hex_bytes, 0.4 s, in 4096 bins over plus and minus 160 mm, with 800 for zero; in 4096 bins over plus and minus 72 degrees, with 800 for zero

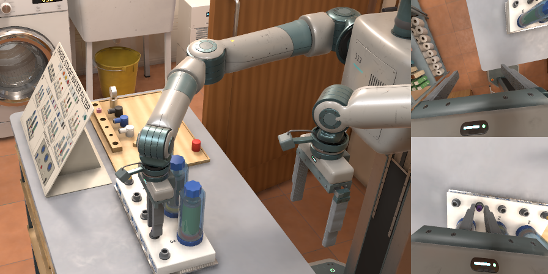R -65 1038 1101, 1 100 0, -39 1 92, 27. L 266 804 901, 0 100 0, -34 0 94, 128. Base. Camera 1110, 3 57 82, 100 -6 0

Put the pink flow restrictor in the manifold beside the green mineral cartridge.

7FA89A60C800800800CAE800800800800800800000800800800
